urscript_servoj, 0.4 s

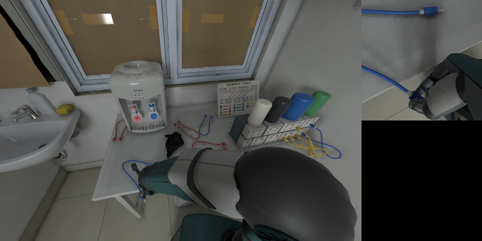R joints -71 10 132 28 116, 171 397 764, -38 55 -74, 60 -46 -65, 2, tips 15 35 124, 16 58 126, 6 45 62. Torso joints 437. Base. Camera 22 190 1397, 73 15 -66, 20 -98 0
servoj([-1.2407, 0.1768, 2.3060, 0.4849, 2.0264])
rq_move(251)
set_thumb([0.015, 0.035, 0.124])
set_index([0.016, 0.058, 0.126])
set_middle([0.006, 0.045, 0.062])
set_torso([0.437])
set_base([0.000, 0.000, 0.0000])

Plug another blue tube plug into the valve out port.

servoj([-1.2316, 0.1854, 2.2945, 0.4881, 2.0261])
rq_move(255)
set_thumb([0.019, 0.064, 0.111])
set_index([0.022, 0.029, 0.111])
set_base([0.000, 0.000, 0.0001])
